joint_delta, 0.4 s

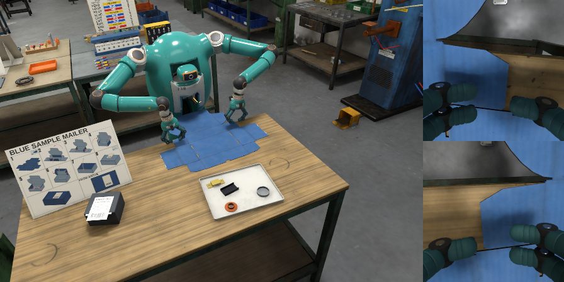R joints 59 63 -64 121 76 -77 -21, 360 -181 844, 0 14 -99, 1 99 14, 29, tips 0 -24 129, 12 22 130, -12 22 130. L joints 66 65 -72 121 77 -72 -20, 360 178 844, 0 -13 -99, 1 99 -13, 29, tips 0 23 129, 12 -23 131, -12 -22 131. Torso joints 486. Base. Camera 1585 -461 1739, -75 30 -59, 41 91 -7

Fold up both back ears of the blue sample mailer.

R482481485480468517496501t500500500i500500500m500500500 L478483487481468518497501t500500500i500500500m500500500
